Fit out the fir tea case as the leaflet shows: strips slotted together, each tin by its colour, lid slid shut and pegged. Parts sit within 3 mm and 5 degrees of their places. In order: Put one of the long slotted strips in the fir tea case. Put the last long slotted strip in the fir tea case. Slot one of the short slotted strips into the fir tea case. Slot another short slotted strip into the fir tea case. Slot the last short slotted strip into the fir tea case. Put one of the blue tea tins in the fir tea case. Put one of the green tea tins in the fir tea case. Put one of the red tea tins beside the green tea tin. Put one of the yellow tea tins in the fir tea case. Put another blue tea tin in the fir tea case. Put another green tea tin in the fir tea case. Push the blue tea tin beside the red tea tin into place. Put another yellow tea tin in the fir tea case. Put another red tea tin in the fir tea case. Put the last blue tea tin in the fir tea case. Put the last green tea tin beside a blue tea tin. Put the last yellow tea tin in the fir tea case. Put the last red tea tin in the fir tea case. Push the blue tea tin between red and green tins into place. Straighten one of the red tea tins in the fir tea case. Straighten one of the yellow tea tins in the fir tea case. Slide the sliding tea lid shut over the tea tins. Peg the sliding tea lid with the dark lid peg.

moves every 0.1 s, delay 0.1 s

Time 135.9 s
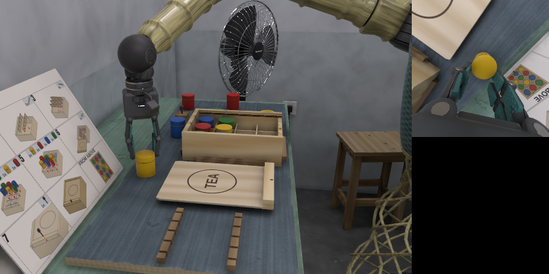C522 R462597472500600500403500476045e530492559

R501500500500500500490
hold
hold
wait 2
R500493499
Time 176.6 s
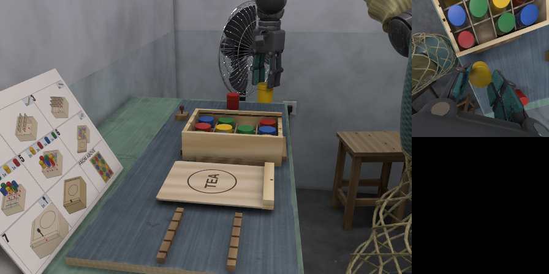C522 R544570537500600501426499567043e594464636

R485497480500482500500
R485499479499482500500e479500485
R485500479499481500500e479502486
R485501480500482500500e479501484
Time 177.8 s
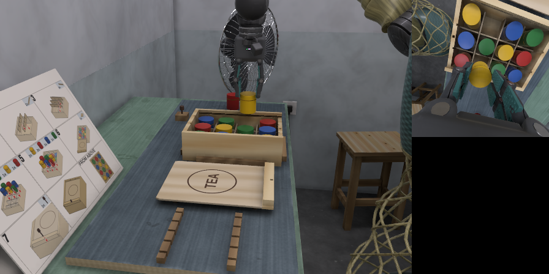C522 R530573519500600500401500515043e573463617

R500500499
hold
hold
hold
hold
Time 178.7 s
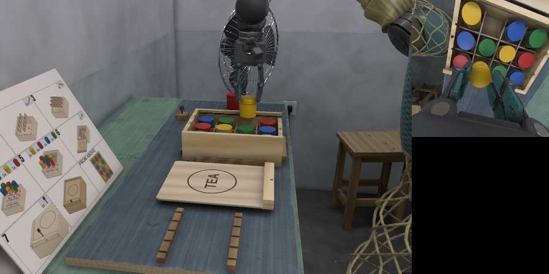C522 R530577518500600500401500514043e572463617

R500531499e486511494
R500529500e487510494
R500522500e490507495
R501515500e493505496
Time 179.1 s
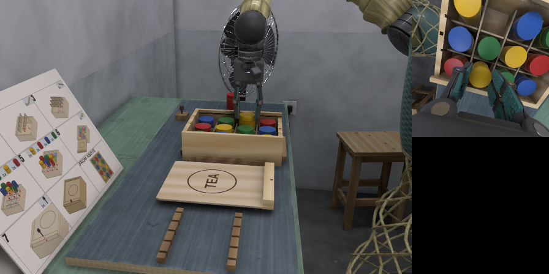C522 R530589518501600500401501514043e566468615

R501510499e495505498
R500506499e497502498
Re499500499
hold
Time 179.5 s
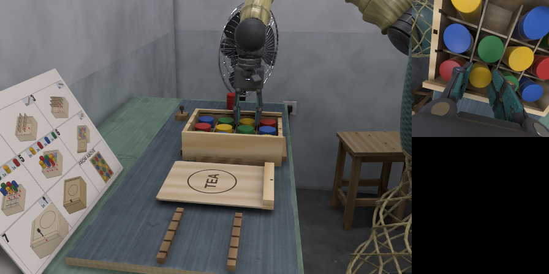C522 R530593518500600499401501514043e564470613

R500501500
hold
R500502500500500500510
R500501500500500500506
R500501500
hold
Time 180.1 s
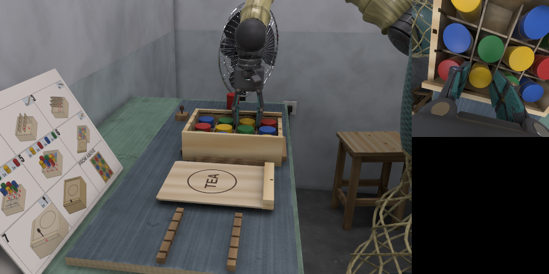C522 R530593518500600499401500514051e564470613

hold
hold
R500493500
R500485500
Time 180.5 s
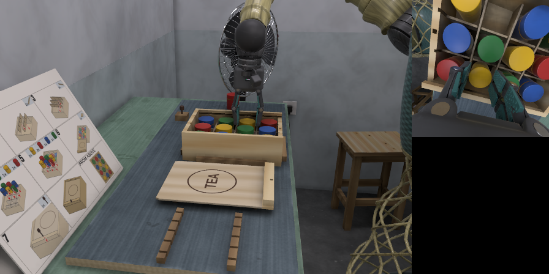C522 R530593518500600499401501514049e564470613

R500476501
R500471506500500500508e516494513
R499475523e524502527
R498483542e532511540
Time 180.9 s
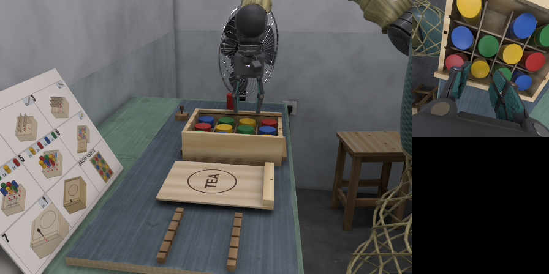C522 R530583520500600499401500514053e569467617

R497492553e536519545
R496497556501500500500e536524545
R496500555e536527542
R496500555e536529539
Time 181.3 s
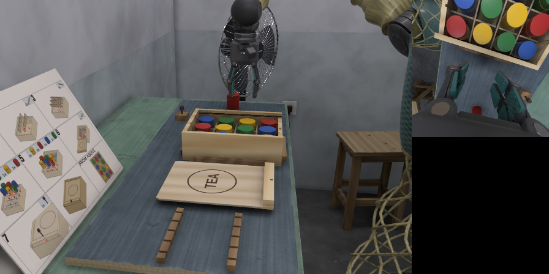C522 R528580543500600499401500514057e584475636

R496500557e537533538
R496500557e538536536
R496501557e537541532
R497501556e535546529
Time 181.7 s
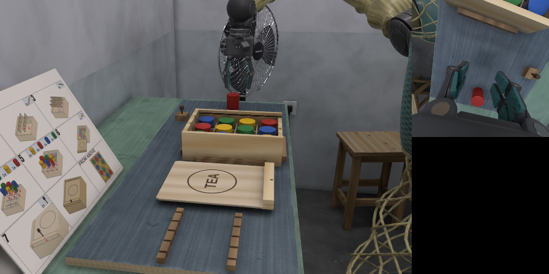C522 R526579567500600498401500514057e601490654

R497504554e532548525
R497508550e528552521
R497512536502501499500e518549515
R498514522e507537507
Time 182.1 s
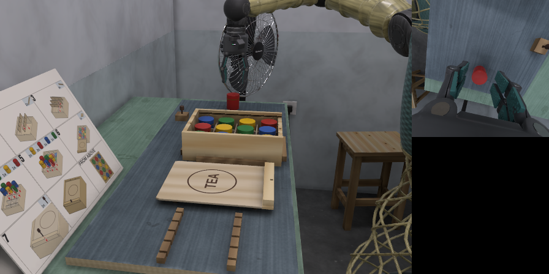C522 R524582589500600498401500514057e616513666

R499512511e503519503
R501507503e501508501
Re499505500
hold
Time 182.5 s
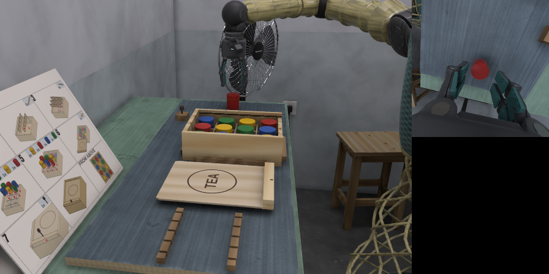C522 R524586594501600500401501514057e618524668

hold
hold
hold
hold
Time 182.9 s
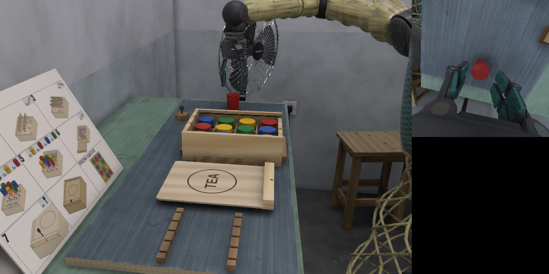C522 R524586593500600500401500515057e618524668

hold
hold
hold
hold
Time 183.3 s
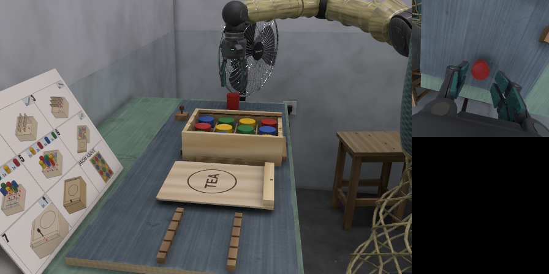C522 R524586593500600500401500515058e618525668

R499504500
R499508499
R500513499e499505500
R500517500e500510501
